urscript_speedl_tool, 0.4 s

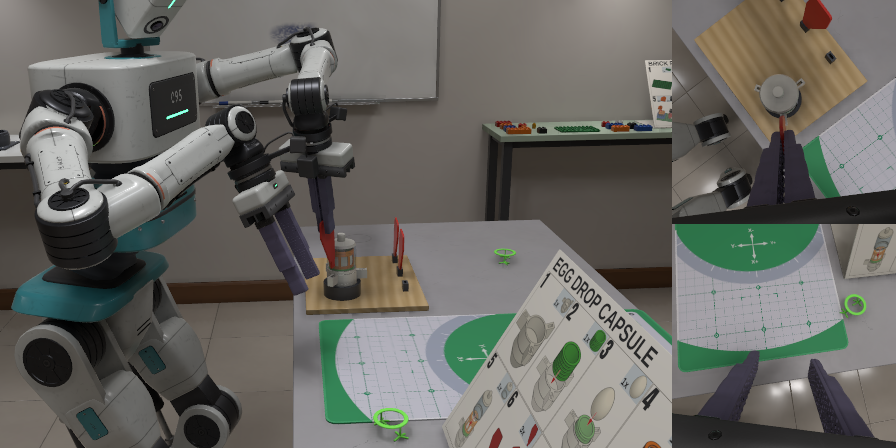R -56 423 1103, 41 91 -9, -23 0 -97, 60. L -25 413 1353, 10 97 22, 90 1 -44, 3. Base. Camera 589, 0 29 96, 100 1 0

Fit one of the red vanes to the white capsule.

speedl(in_tool([0.000, 0.000, 0.000, 0.00, 0.00, 0.00]), a=5) # right
rq_move(136) # right
speedl(in_tool([-0.006, 0.000, 0.026, -0.02, 0.00, 0.02]), a=5) # left
rq_move(255) # left
set_base([0.000, 0.000, 0.000])
